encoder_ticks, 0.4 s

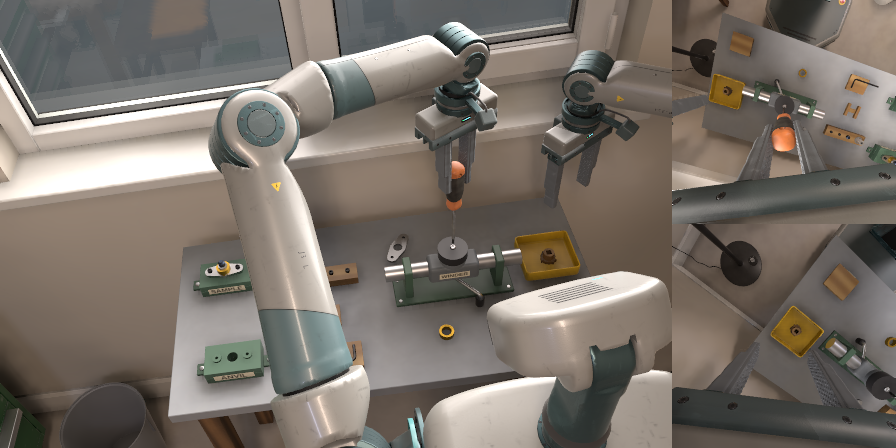R joints 106 37 -101 94 -78 88 -155, 641 -217 183, 0 0 -100, -50 87 0, 78. L joints 127 13 -112 88 126 -81 92, 588 12 307, 0 0 -100, -44 90 0, 31. Torso joints 624. Base. Camera -235 191 1151, 67 3 -74, -8 -99 -11
3249,2473,900,3117,1162,3048,287,78,3489,2196,774,3054,3484,1128,3092,31,624,0,0,2048

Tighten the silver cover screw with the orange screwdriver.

3249,2473,900,3117,1162,3048,287,78,3570,2160,645,3058,3592,1212,3652,22,624,0,0,2048
